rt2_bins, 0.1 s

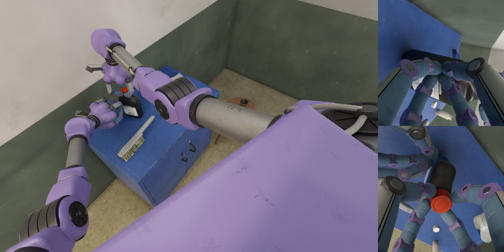R 799 -164 193, 12 -1 -99, 31 -95 4, 29, tips 0 -24 176, 22 13 174, -13 25 175, -23 -12 174. L 806 -104 111, 58 -68 -45, 75 22 63, 8, tips 0 13 178, 12 1 178, 5 -14 179, -8 -2 177. Camera 79 -41 839, 47 -33 -82, -57 -82 0

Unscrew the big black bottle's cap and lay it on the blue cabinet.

0 128 128 129 131 128 107 201 128 125 129 131 126 129 131 131 129 124 131 130 128 128 128 128 128 128 255 128 128 128 128 128 128 128 128 128 128 128 128
